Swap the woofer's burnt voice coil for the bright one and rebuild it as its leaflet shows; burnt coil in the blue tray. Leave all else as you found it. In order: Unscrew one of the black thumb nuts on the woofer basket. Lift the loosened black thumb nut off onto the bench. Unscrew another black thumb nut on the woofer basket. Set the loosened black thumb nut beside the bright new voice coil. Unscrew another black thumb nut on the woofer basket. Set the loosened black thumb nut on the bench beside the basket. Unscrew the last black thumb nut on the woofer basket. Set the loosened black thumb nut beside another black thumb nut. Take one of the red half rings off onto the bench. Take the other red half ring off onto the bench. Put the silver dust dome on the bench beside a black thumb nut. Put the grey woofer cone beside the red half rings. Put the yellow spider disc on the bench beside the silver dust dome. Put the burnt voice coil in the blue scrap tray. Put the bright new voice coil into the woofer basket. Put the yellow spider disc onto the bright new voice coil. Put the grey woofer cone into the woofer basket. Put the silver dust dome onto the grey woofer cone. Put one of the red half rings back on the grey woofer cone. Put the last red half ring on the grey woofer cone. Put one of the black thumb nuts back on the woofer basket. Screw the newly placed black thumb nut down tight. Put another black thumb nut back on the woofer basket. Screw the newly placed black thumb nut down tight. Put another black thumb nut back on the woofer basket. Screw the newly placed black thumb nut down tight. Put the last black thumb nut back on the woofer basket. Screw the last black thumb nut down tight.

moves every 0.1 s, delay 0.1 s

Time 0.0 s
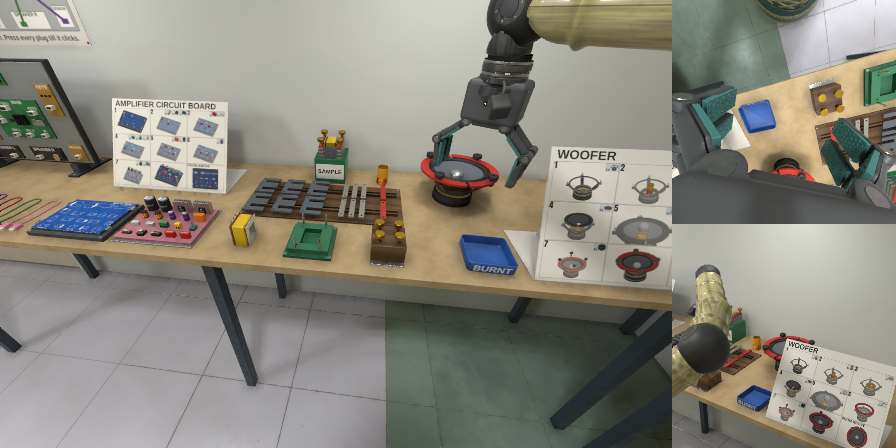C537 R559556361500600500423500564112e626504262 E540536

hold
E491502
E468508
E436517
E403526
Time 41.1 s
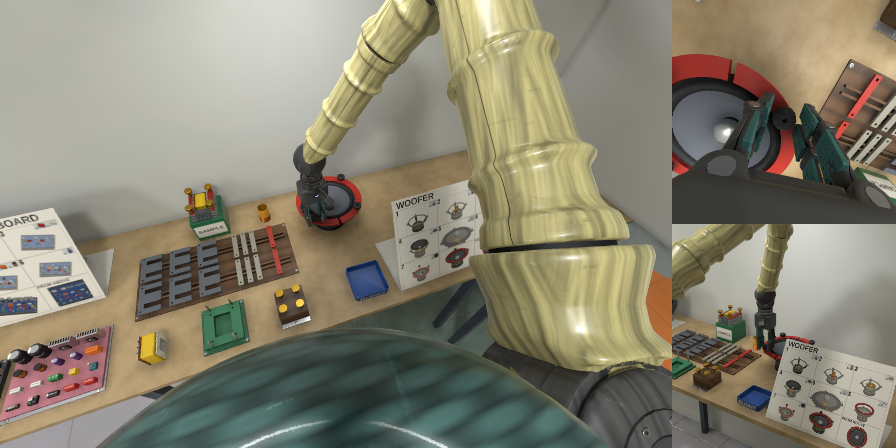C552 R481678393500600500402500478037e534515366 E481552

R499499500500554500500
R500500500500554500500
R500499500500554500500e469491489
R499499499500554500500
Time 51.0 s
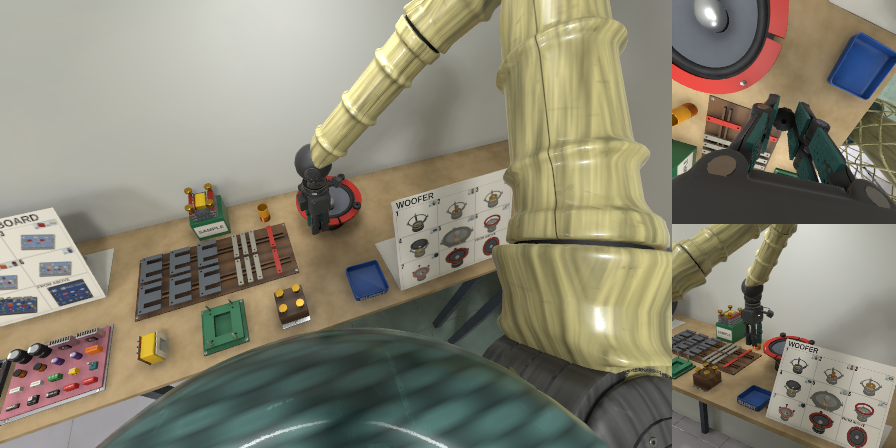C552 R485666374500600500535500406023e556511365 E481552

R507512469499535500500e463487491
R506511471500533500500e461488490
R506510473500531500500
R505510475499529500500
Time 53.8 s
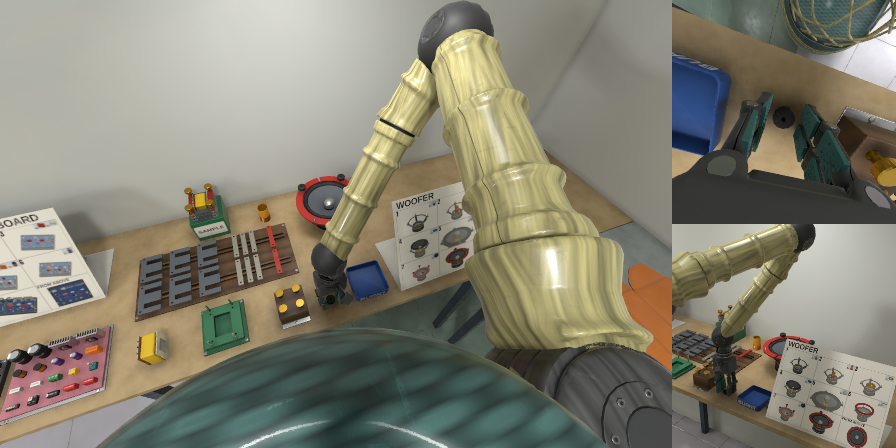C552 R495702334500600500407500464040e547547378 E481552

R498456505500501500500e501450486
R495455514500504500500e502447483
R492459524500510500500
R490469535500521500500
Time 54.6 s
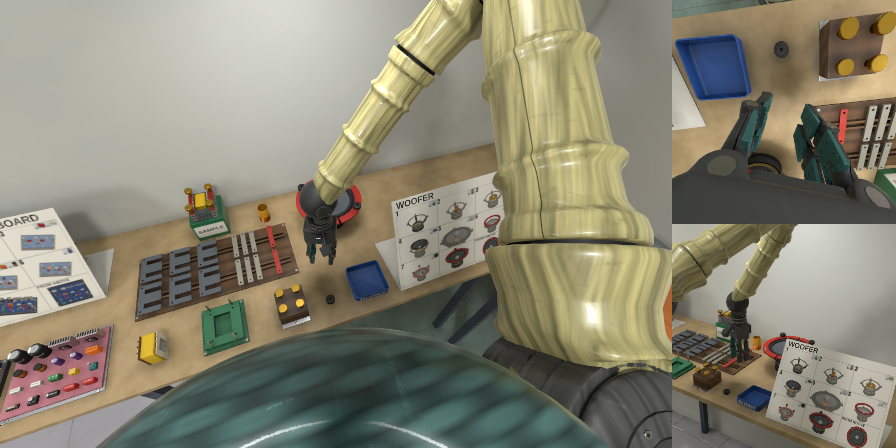C552 R488675358500600500401500513040e554517368 E481552

R486492550500532500500e505507503
R486492551500531500500e501506503
R486492551501531500500e498506503
R486492550501531500500e495507503
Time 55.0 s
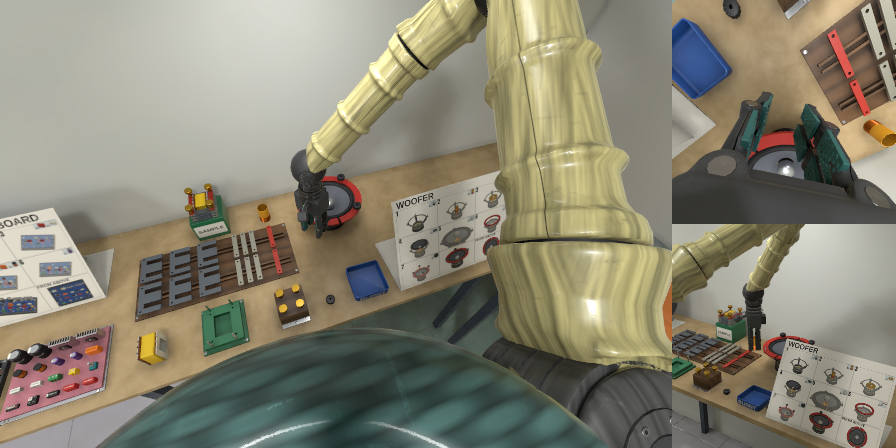C552 R481671381500600499419501558040e557520369 E481552

R486492550501531500500e491507503
R485492550501531501500e488508504
R485492551501531501500e486508504
R486494550501533500500e482509504
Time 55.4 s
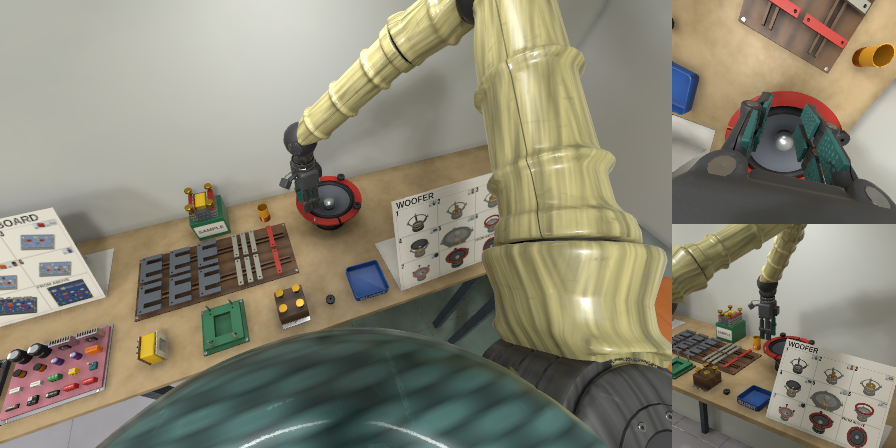C552 R474667406500600500461500592040e552525372 E481552

R487496547501534500500e479510504
R488499542501529500500e480511504
R490503534501522500500e481513504
R493508523501512500500e488514504
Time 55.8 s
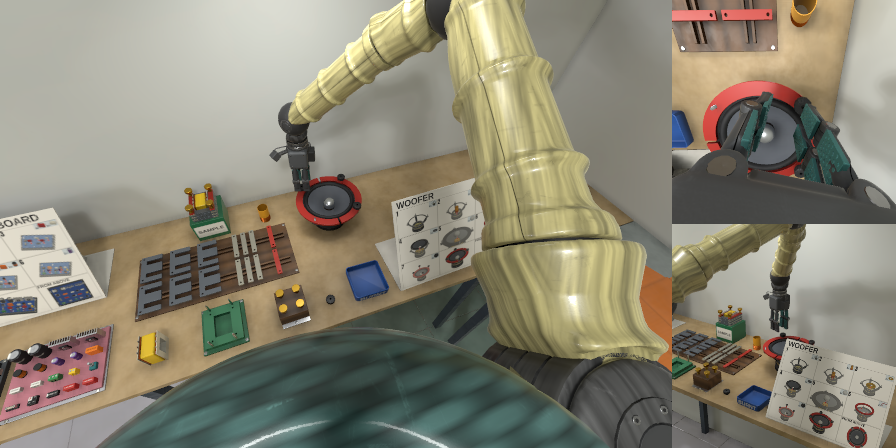C552 R469667423500600499500501600040e546529373 E481552

R496511513
R499507506501500500500
hold
R500500499
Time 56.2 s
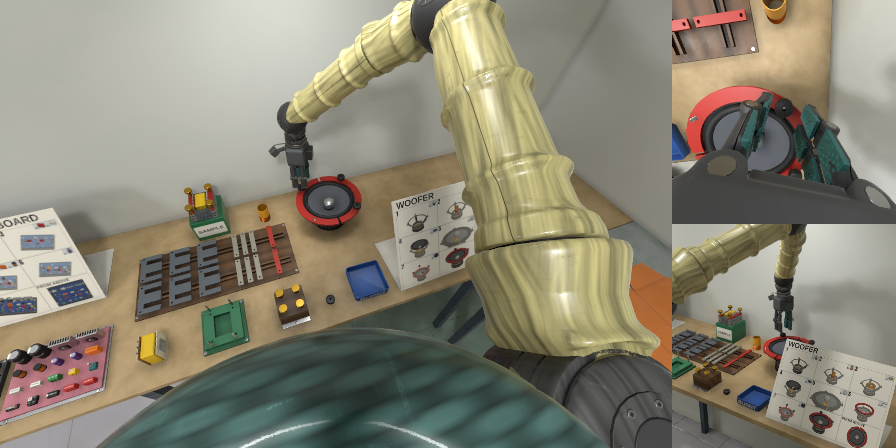C552 R467670428500600500507500600040e542534374 E481552

hold
R500501500
R499505500
R498511500
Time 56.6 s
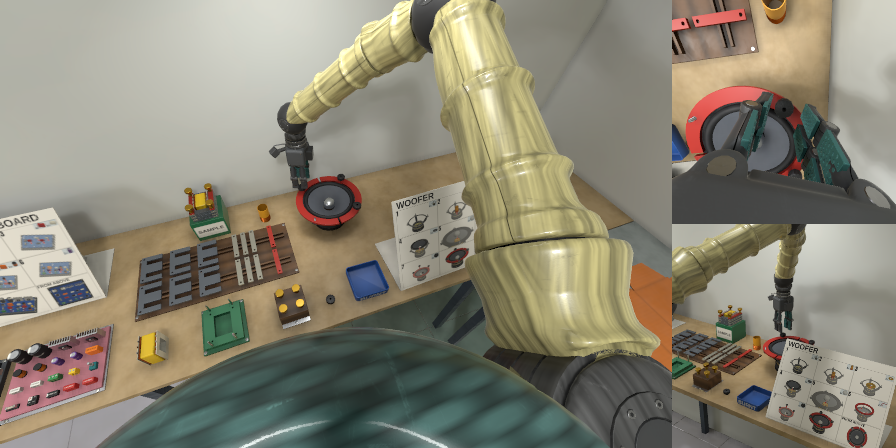C552 R467670428500600500507500600040e541534375 E481552

R498514500
R499515500
R500513499
R500509499
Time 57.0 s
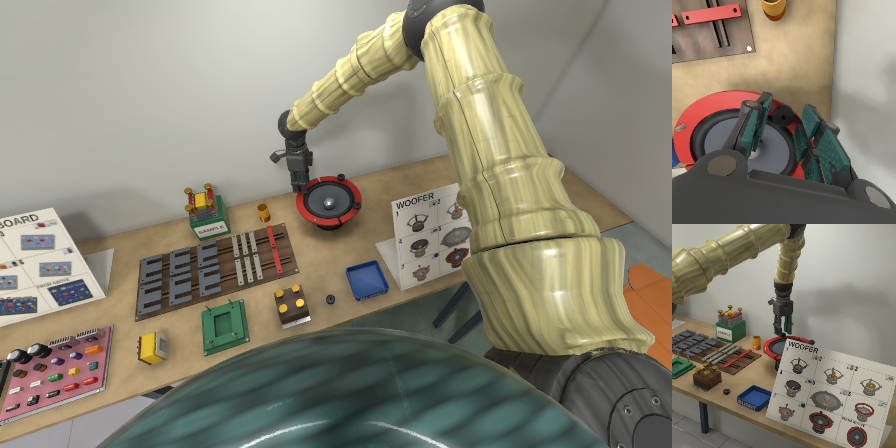C552 R467677428500600500507500600040e539538375 E481552

hold
hold
R500499500500500500475
hold
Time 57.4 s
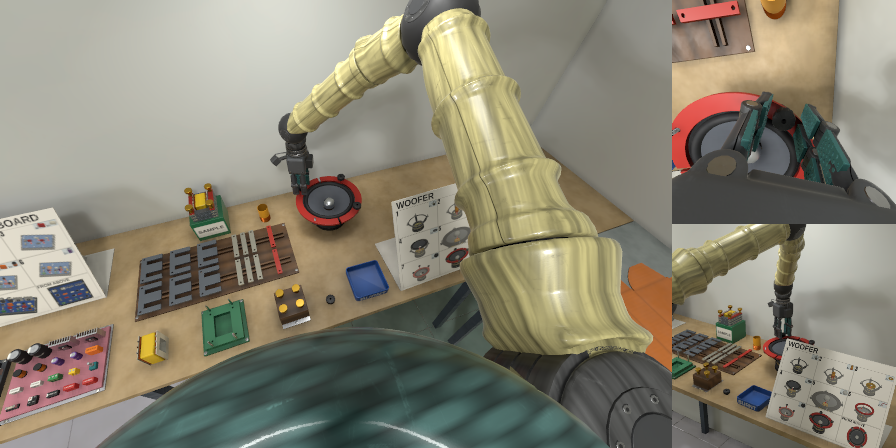C552 R467678428500600500507500600040e538539376 E481552

hold
hold
R499500500500496500500e505503501
R499500500500480500500e511509503
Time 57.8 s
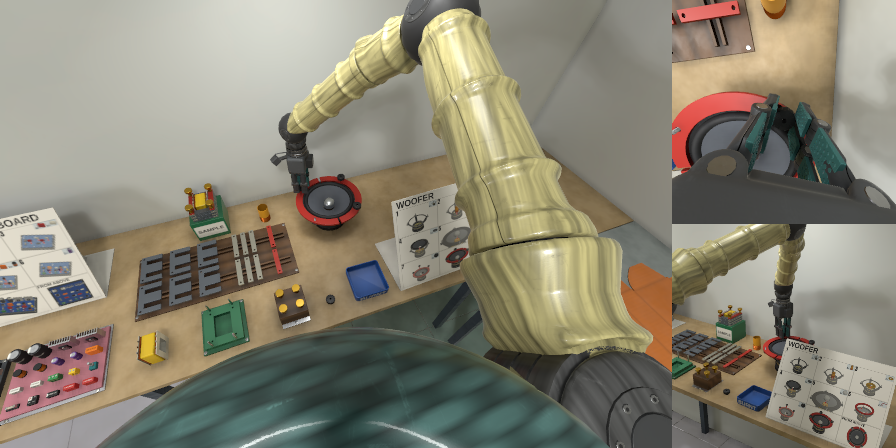C552 R467678428500600500507500600025e539539376 E481552

R500500500500462500500
R500500500500451500500e517513504
R500500500500446500500
R500500500500446500500e518514503
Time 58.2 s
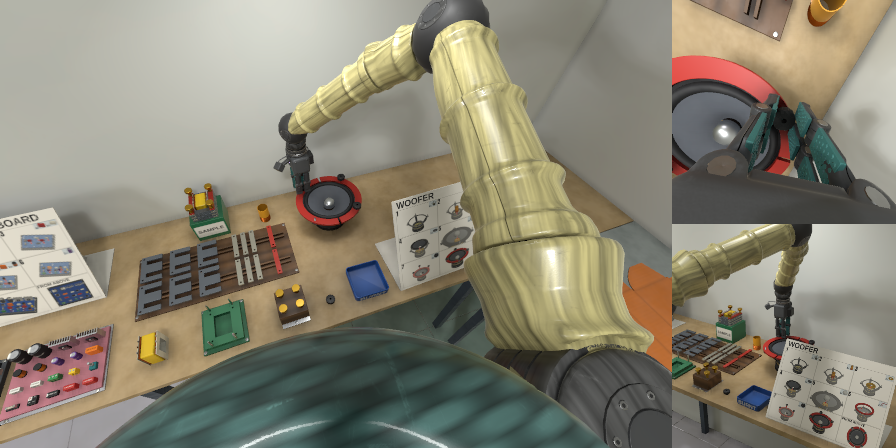C552 R467678428500600500449500586025e544543377 E481552

R500500500500448500500
R500500500500448500500e514515503
R500500500500448500500
R500500500500448500500e512513502
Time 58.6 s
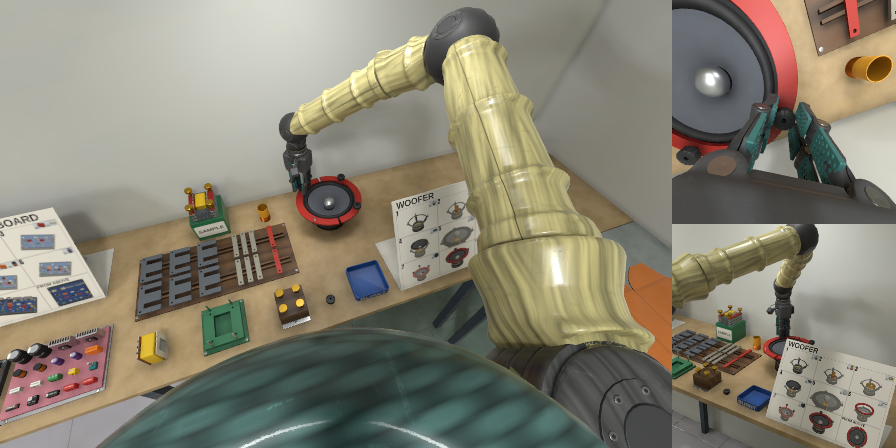C552 R467678428500600500401500514025e552550379 E481552

R500500500500448499500
R500500500500448499500e509514502
R500500500500448499500
R500500500500448499500e507511501
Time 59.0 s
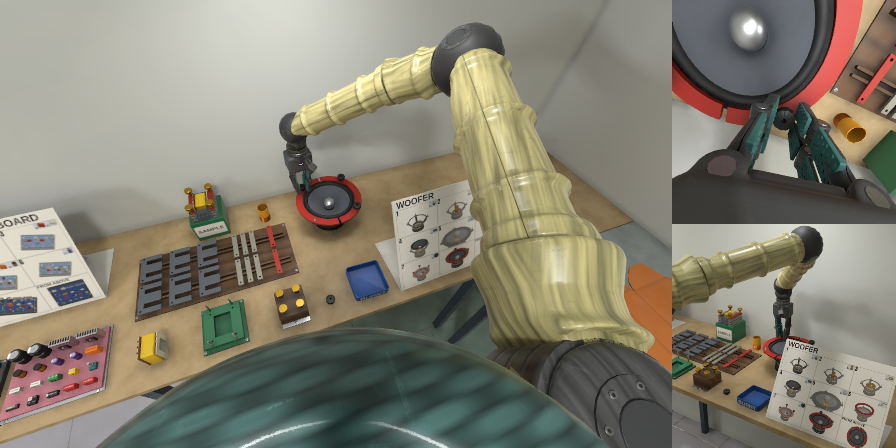C552 R467678428500600500415500447024e556554379 E481552

R500500500500448499500
R500500500500448500500e505509501
R500501500500448500500e505510501
R500501500500448499500e510515500
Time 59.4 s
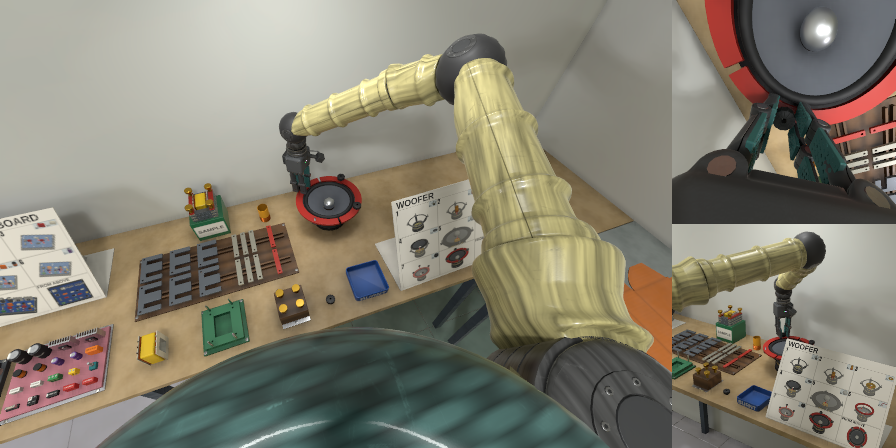C552 R467678428500600500479500402024e559558380 E481552

R500501500500449499500e510516500
R500501500500452500500
R500501500500455500500e505508500
R500501500500469500512
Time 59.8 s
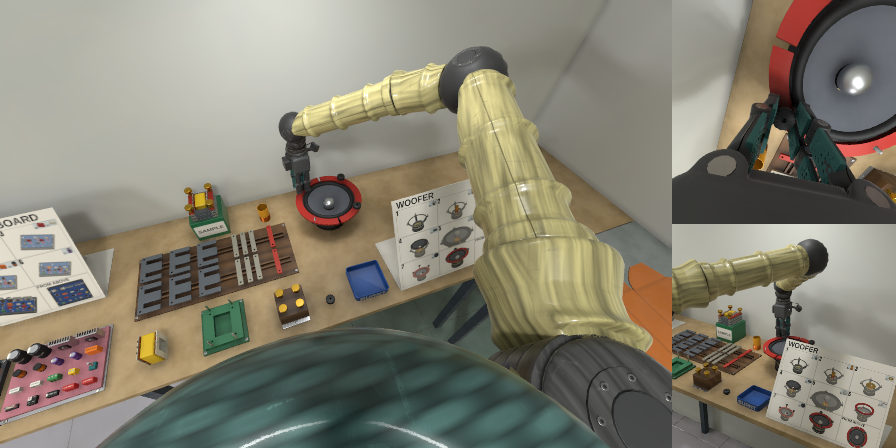C552 R467678428500600500551500414024e561563380 E481552

R500501500500503500500
R499501499500535500500
R498499498500550500500e476467499
R499498499500553500500e464453497
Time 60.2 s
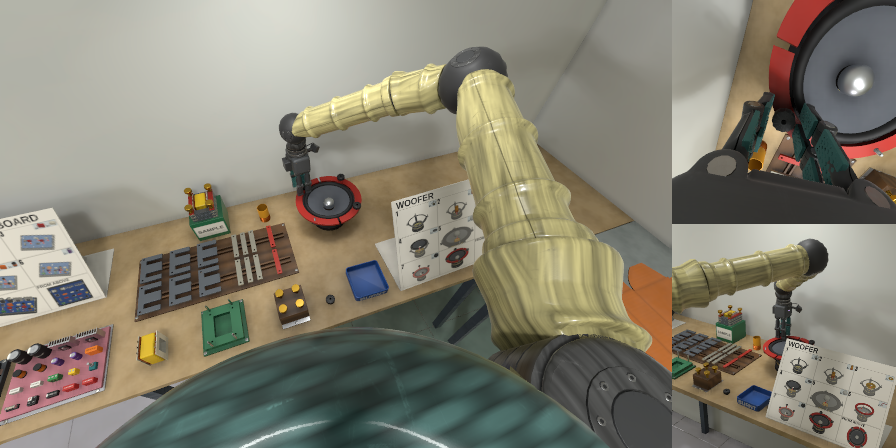C552 R467679428500600500536500407037e561563380 E481552

R499497500500553500500
R500498500500553500500
R501500501500552500500
R501500500500552500500e486486497
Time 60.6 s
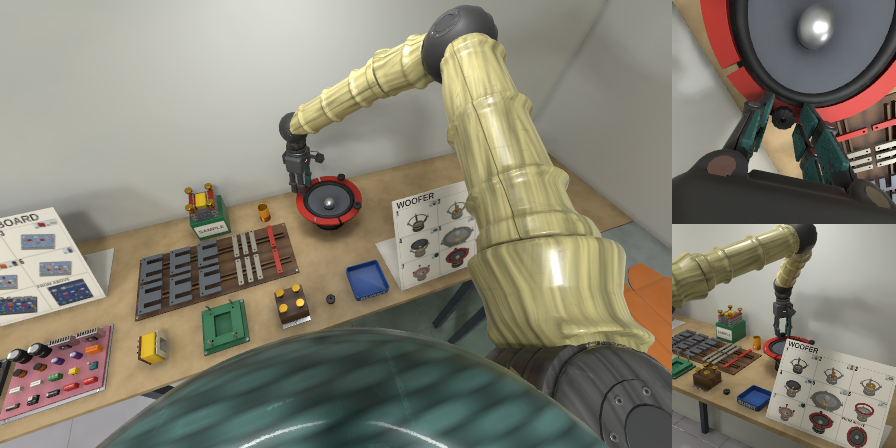C552 R467678428500600500457500410037e550548378 E481552

R499499499500553500500
R498498499500554500500e485486496
R499499499500554500500
R500500500500554500500e482486495
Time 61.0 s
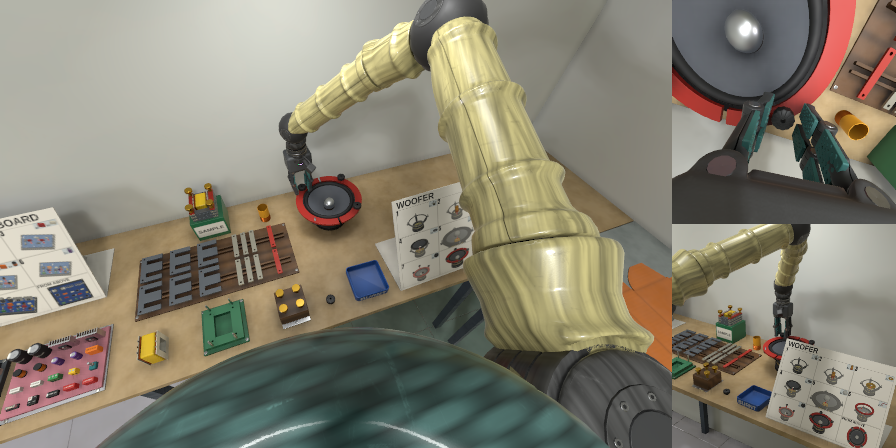C552 R467678428500600500402500480037e541540376 E481552

R500500500500554500500
R499500499500554500500
R499499499500554500500e478486493
R499499499500554500500
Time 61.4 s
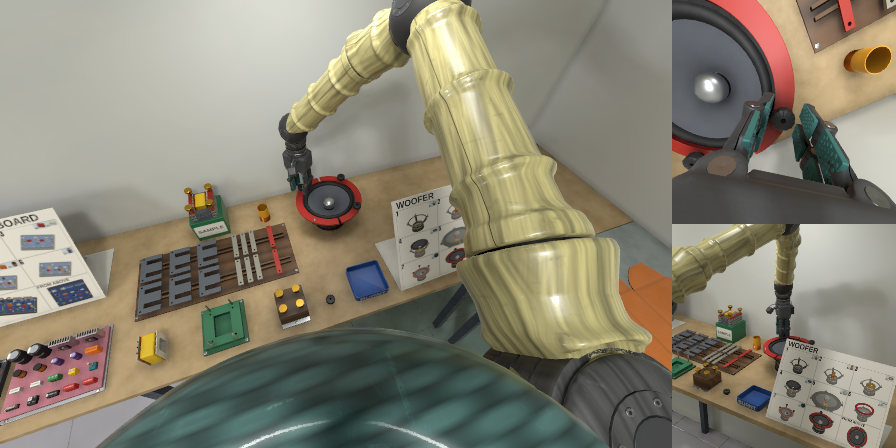C552 R467678428500600500419500559037e531534374 E481552

R500499500500555500500e475488492
R500499500500554500500
R500500500500548500500
R499499500501537500483e482493493
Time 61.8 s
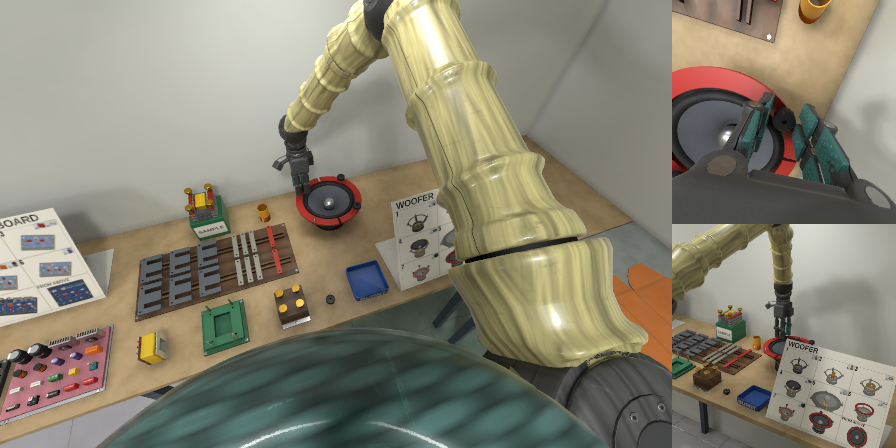C552 R467678428500600500478500598037e523531371 E481552

R500500499500504500500
R501500499500469500500
R501501500500452500500
R501501500500446500500e528513510
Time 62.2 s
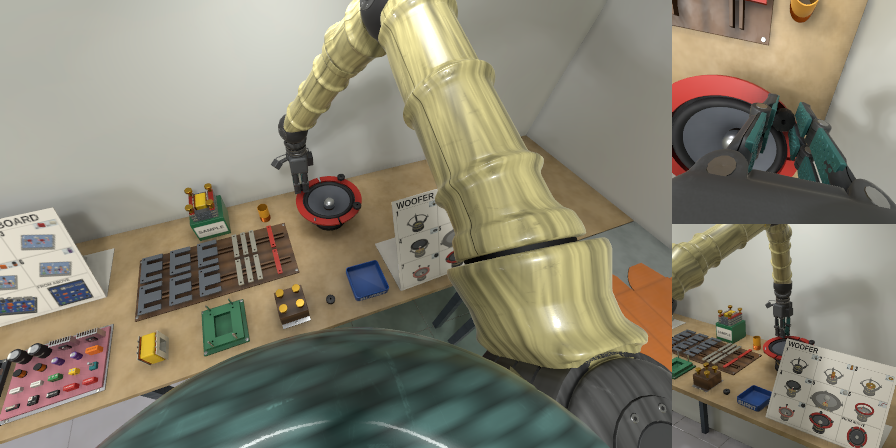C552 R467678428500600500469500595025e521530370 E481552

R501501501500444500492
R501501501500444500500e528515509
R500501501500445500500e527517509
R500501501500444500500
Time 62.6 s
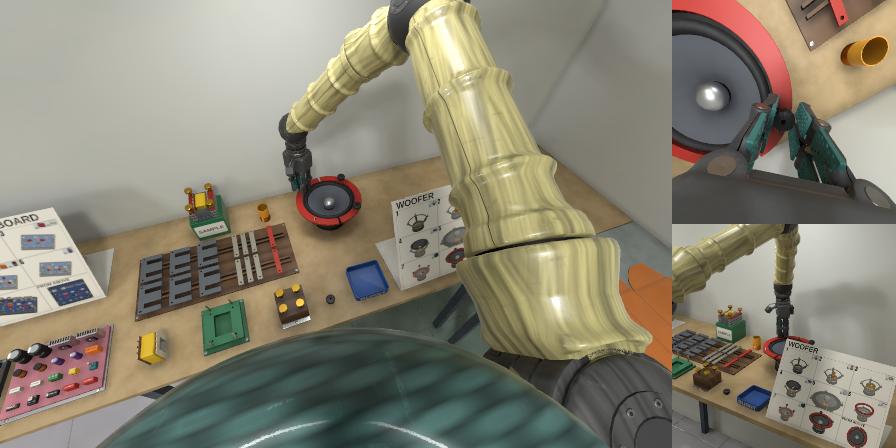C552 R467678428500600500409500541025e532535374 E481552

R500501502500444500500e523518507
R499501502500445500500
R499501502500444500500e520517505
R499501501500444500500
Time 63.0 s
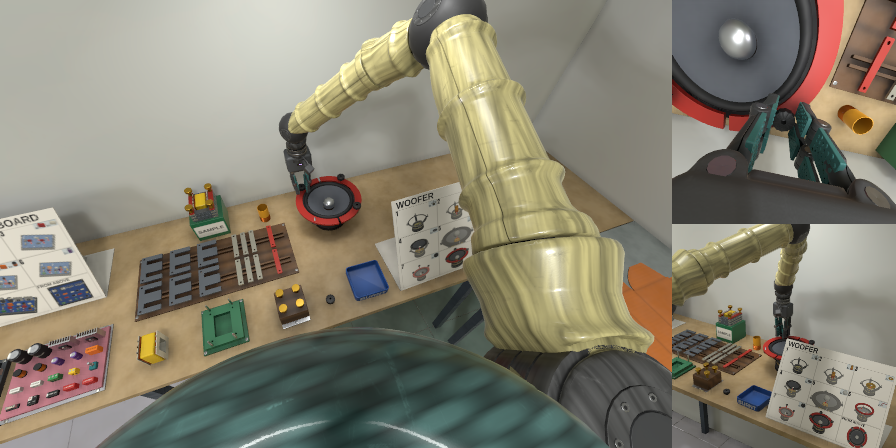C552 R467678428500600499413500450025e544543377 E481552

R499501501501445500500e517516504
R498501501501446500500
R498501501500447500500e514517503
R498501500500447500500
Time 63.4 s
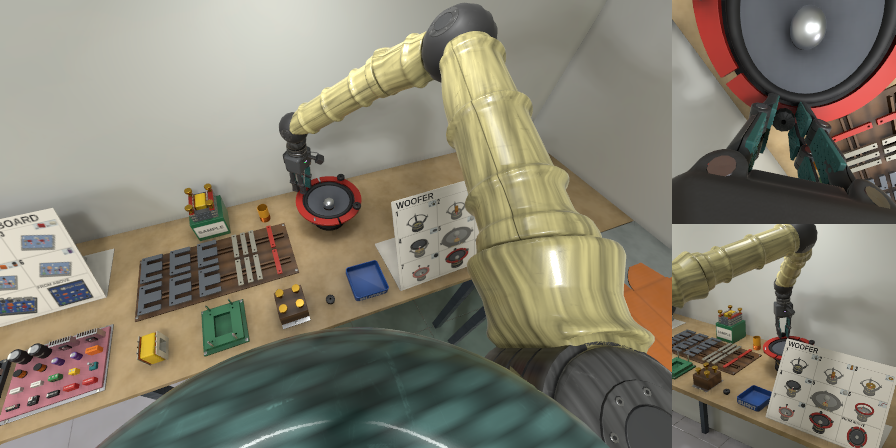C552 R467678428500600500467500406025e549547378 E481552

R498501500500447501500
R498501500500447500500e511514502
R498501499500450500500
R498501499499456500500
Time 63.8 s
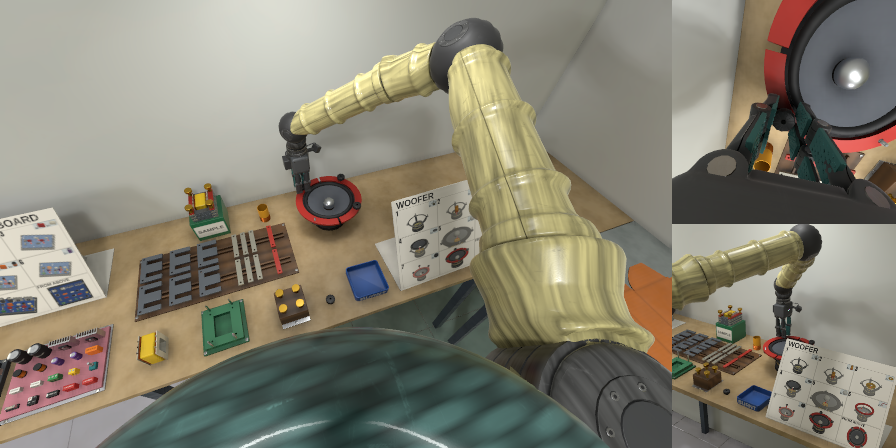C552 R467678428501600500543500410025e554553379 E481552

R498501498499470500500
R498501498500487500500
hold
hold
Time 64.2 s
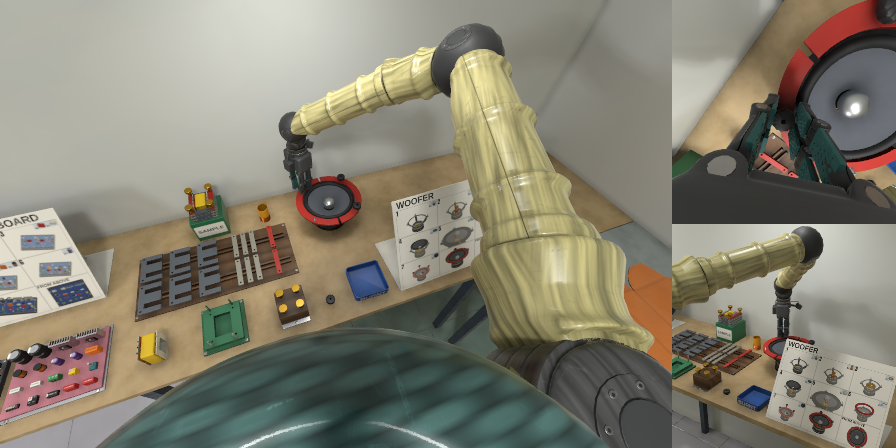C552 R467678429501600500571500430025e556555379 E481552

R500500500500500500500
hold
hold
hold
R499500499499519501512
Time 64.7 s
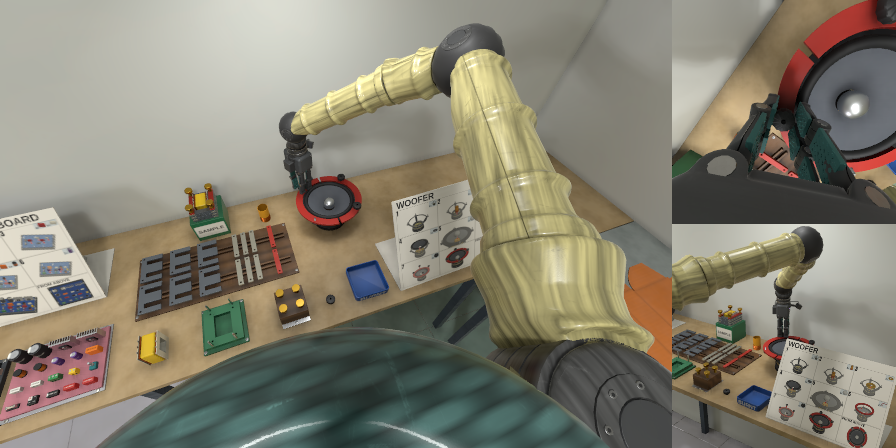C552 R467678429500600500571500430025e556555379 E481552

R499501499500539501500e494495500
R499501499500548500500
R500500500500551500500
R500498500500552500500e491488498
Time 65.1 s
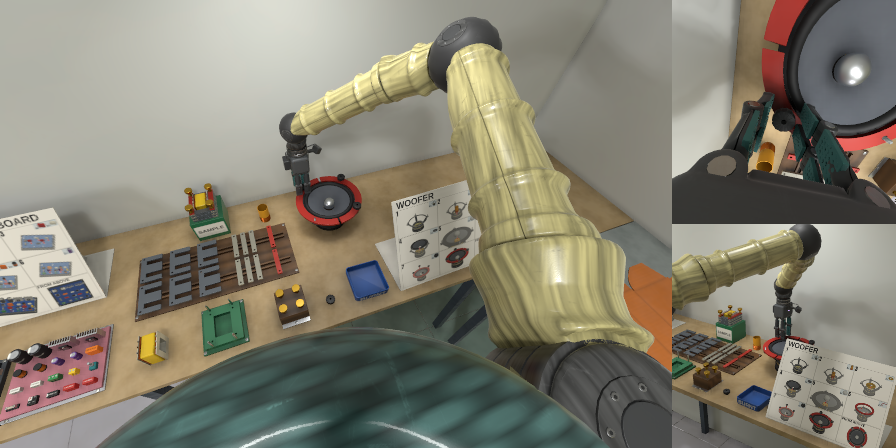C552 R467678428500600500521500402037e553552379 E481552

R499499500500552500500
R500500500500552500500e488489498
R500499500500552500500
R499499499500553500500
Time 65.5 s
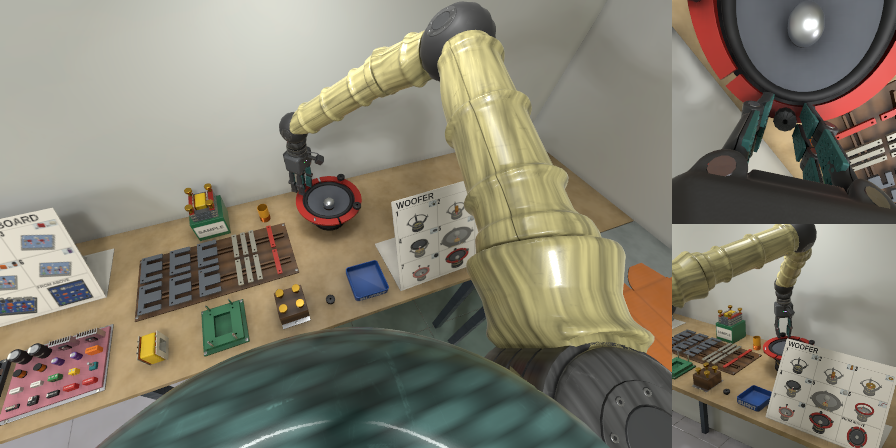C552 R467678428500600500445500417037e548547378 E481552

R499499500500554500500e484486496
R499500499500554500500
R500499500500554500500e482486495
R500499500500554500500
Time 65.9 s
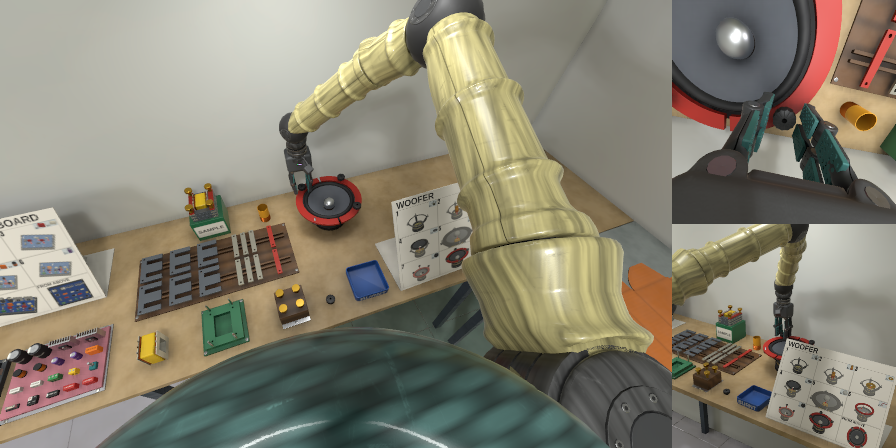C552 R467678428500600500401500484037e541541376 E481552

R499500500500555500500e479485493
R499499499500555500500
R500500499500554500500e476486492
R500499500501554500500
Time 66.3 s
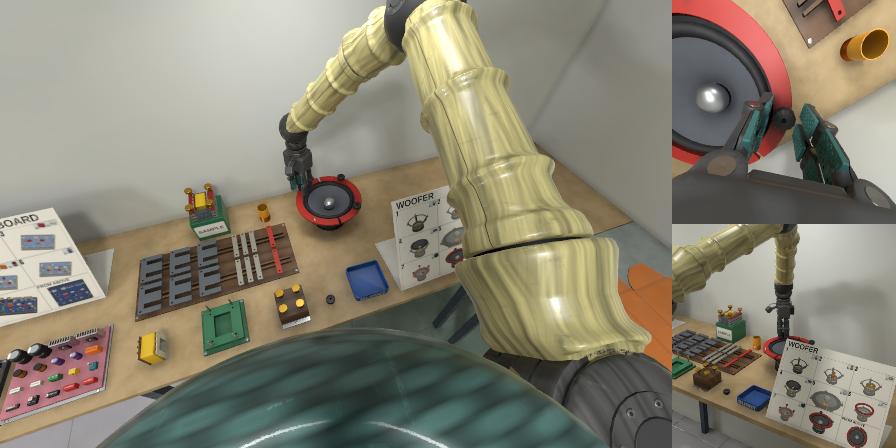C552 R467678428500600500422500562037e531534374 E481552

R500499500500554500500e475489491
R499499499500550500500
R499499500500544500482
R500500500500515500500e494498498
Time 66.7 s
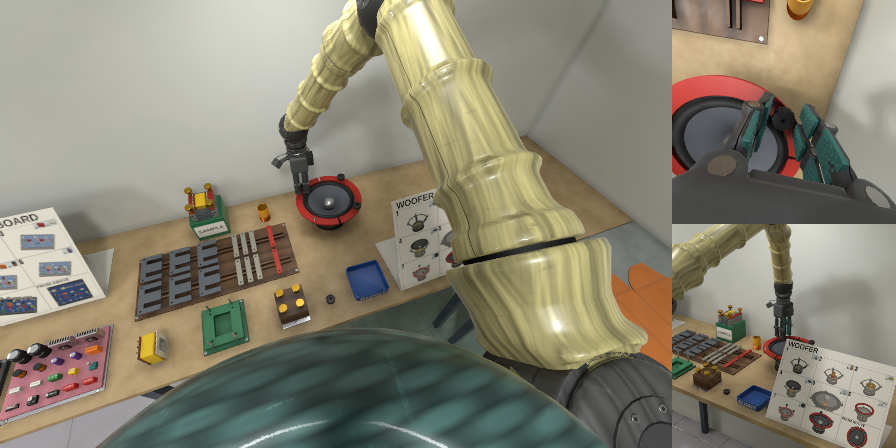C552 R467678429500600500497500600034e517528368 E481552

R500500499500478500500
R500500500500455500500
R500500500500447500500e528511510
R500500500500445500494
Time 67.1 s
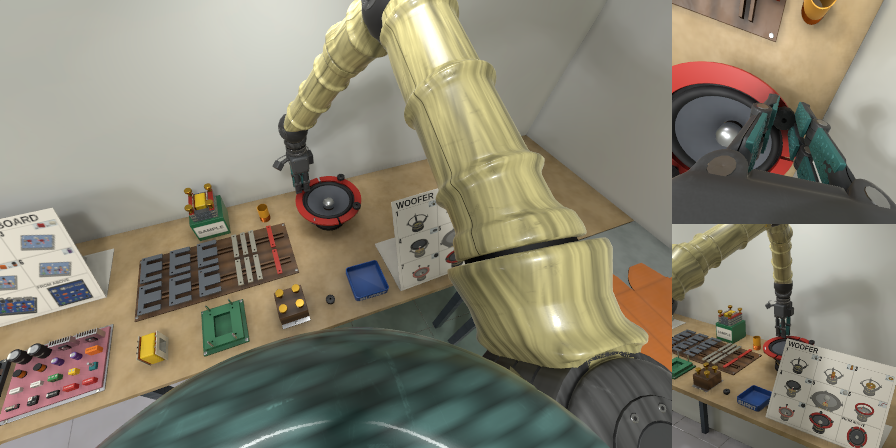C552 R467678428500600500455500589024e522530370 E481552

R500500500500445500500e529515510
R500501500500445500500
R500501500499445500500e526517508
R500501500499445500500
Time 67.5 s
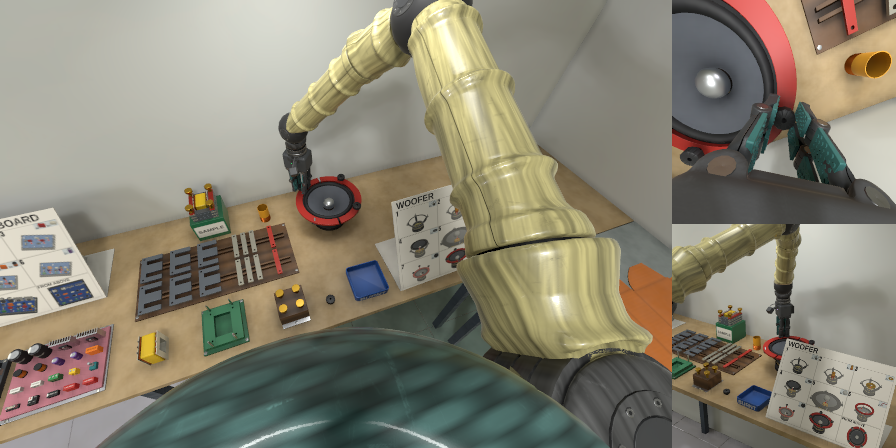C552 R467678428500600500404500526024e534535374 E481552

R500501500500445500500e523517506
R500501500500446500500
R500501500500446500500e519517505
R500501500500446500500
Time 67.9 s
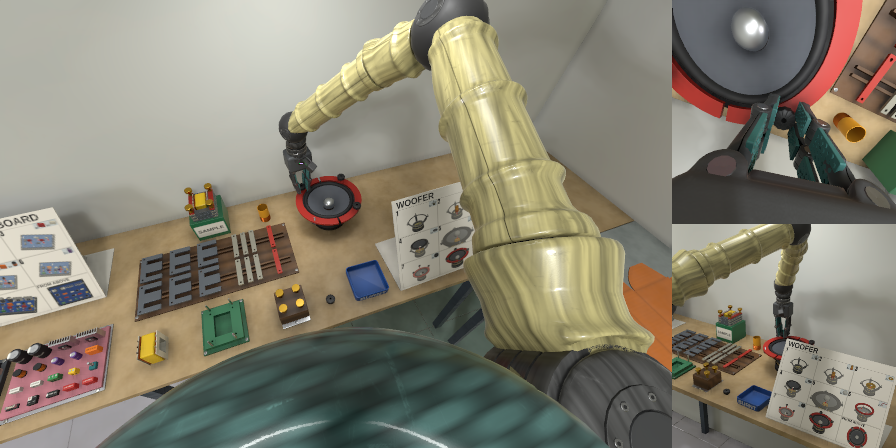C552 R467677428500600500416500446024e543542377 E481552

R501501500500447500500e516516504
R501501500500448500500
R501501500500448499500e513513502
R501501500500448499500
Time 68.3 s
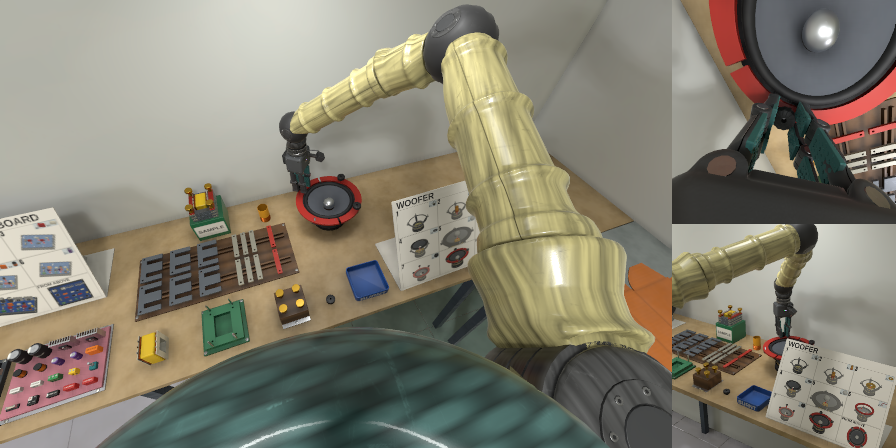C552 R467678428500600500480500402024e550548378 E481552

R501501500500448500500e511513502
R501501500500450500500
R501501500500455499500e508511501
R501501500500475499513
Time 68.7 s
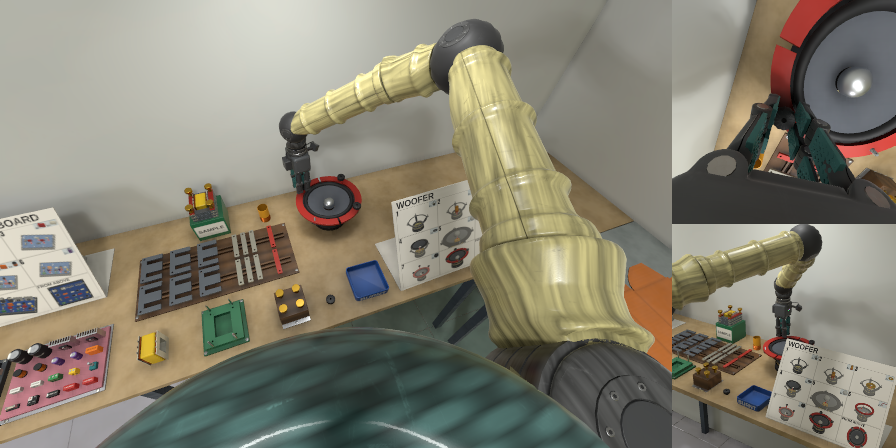C552 R467677428500600500554500416024e555553379 E481552

R501501500500511500500
R500501500500538500500e486484498
R499499499500549500500e479477497
R499498499500552500500
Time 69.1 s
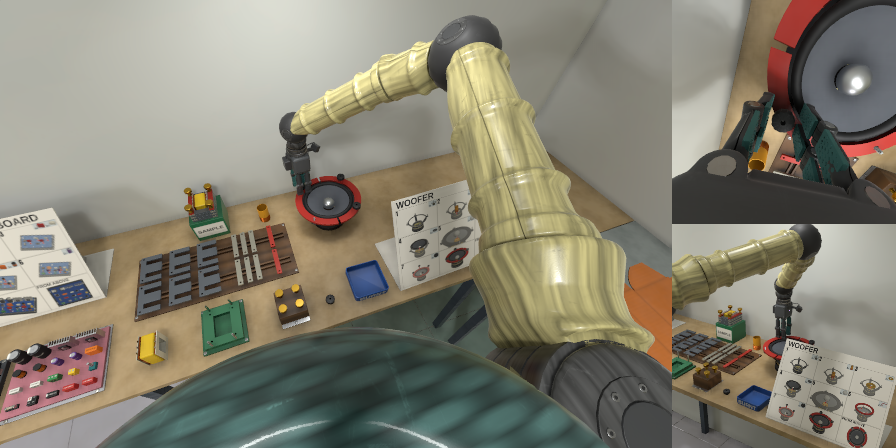C552 R467678428500600500533500406037e553552379 E481552

R499499499500552500500
R500500500500553500500e485487497
R500500501500554500500
R500500500500554500500
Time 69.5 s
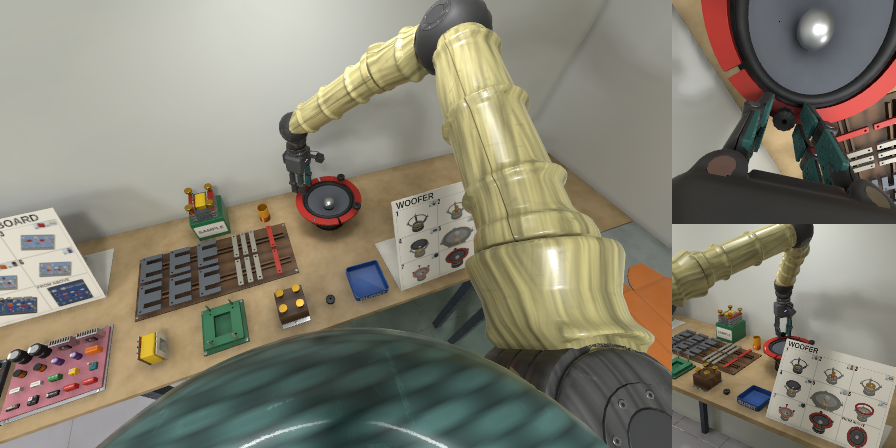C552 R467678429500600500454500411037e546544377 E481552

R499499499500554500500e482485495
R499498499500554500500
R500499500500554500500e480488495
R500499500500555500500
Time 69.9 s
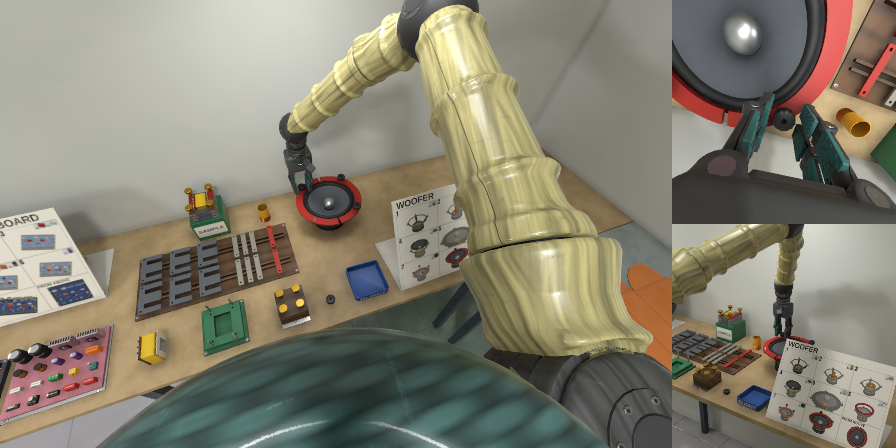C552 R467678428500600500404500474037e537538375 E481552

R500500499500555500500
R499499500500554500500e475486491
R499499499500554500500
R500500499500554500500e474490491
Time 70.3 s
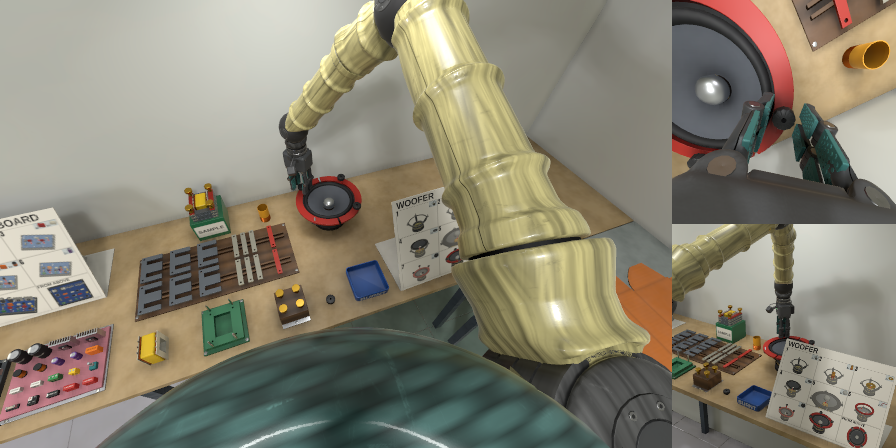C552 R467678429500600500416500554037e527532372 E481552

R500500500500554500500
R500500500500553500500
R499499500500548500500e475493490
R499499500500531500482
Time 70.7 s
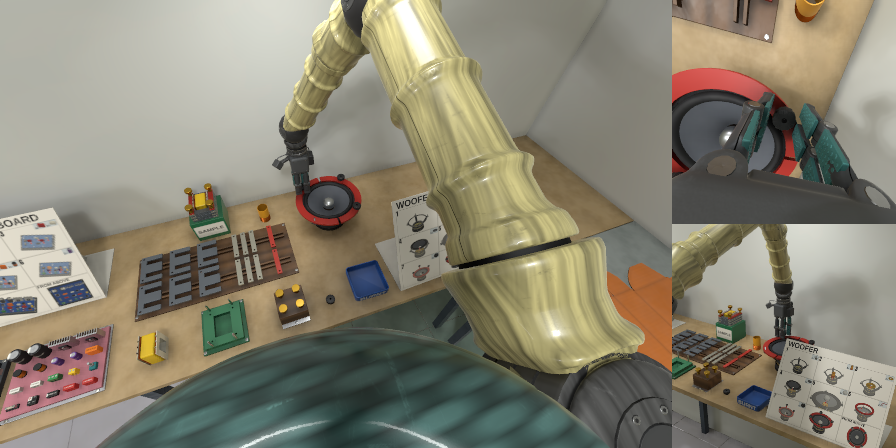C552 R467678428500600500482500598037e515528368 E481552

R500500500500495500500
R501500500500465500500e519504507
R501500500500451500500
R500500500501446500500e529509511
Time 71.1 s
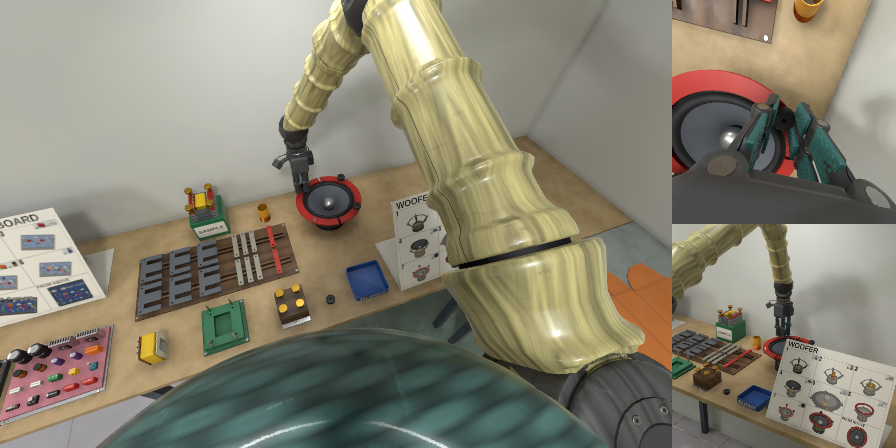C552 R467678428500600500456500590023e517528368 E481552

R500500500501445500494
R500500500500445500500
R500500500500445500500e529514510
R500500500500446500500
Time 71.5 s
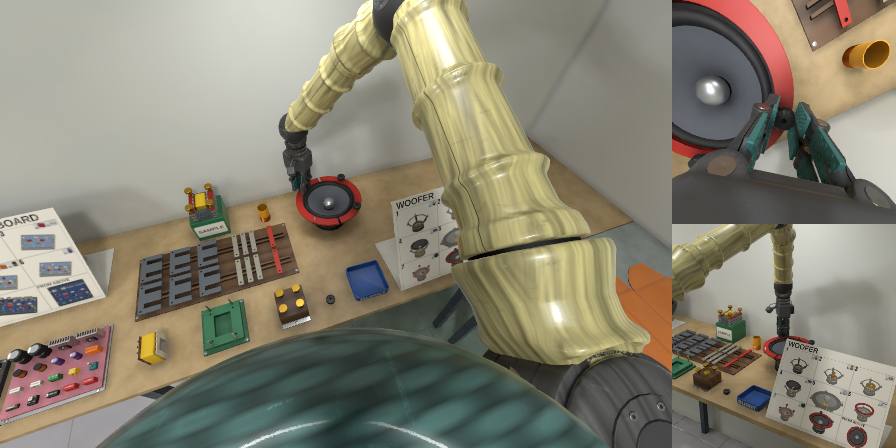C552 R467678428500600500407500536023e526531372 E481552

R500500500500446500500
R500500500500445500500e525516508
R500500500500445500500
R500500500500446500500e522517506
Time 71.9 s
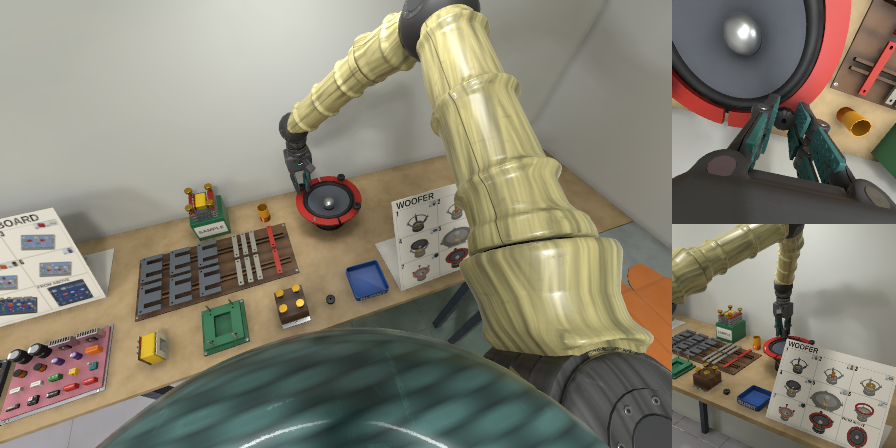C552 R467678428500600500411500455023e538538375 E481552

R500500500500445499500
R500500500500446499500e518516504
R500500500500447500500
R500500500500448500500
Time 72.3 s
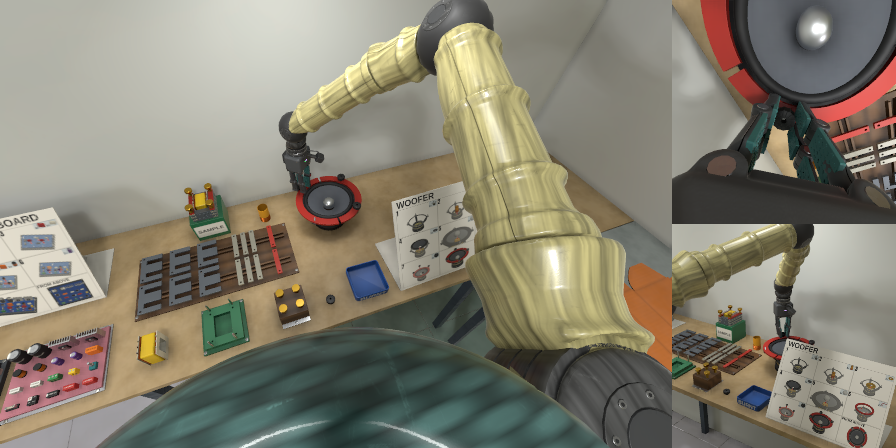C552 R467677428500600500473500404023e546544378 E481552

R500500500500448500500e513514503
R500500500500449500500
R501500500500453500500
R501501500500460499500e509510501
